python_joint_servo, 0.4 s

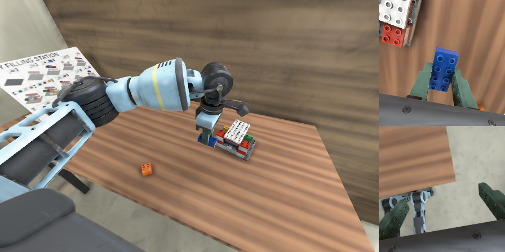R joints 134 78 -75 131 -72 108 -125, 362 -350 201, 1 -1 -100, 0 -100 1, 110. L joints 122 23 -82 89 -91 98 -30, 546 86 110, -1 0 -100, -99 12 1, 30. Torso joints 308. Base. Head 21 42. Camera 223 30 455, 69 27 -67, 36 -93 0
right.servo_j([2.345, 1.366, -1.314, 2.280, -1.251, 1.876, -2.175])
right.gripper.move(0.110)
left.servo_j([2.131, 0.394, -1.429, 1.557, -1.587, 1.711, -0.532])
left.gripper.move(0.030)
torso.move(0.308)
base.move(0.000, 0.000, 0.000)
head.move(0.368, 0.733)

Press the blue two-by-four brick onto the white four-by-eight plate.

left.servo_j([2.172, 0.099, -1.437, 1.112, -1.610, 1.704, -0.783])
left.gripper.move(0.000)
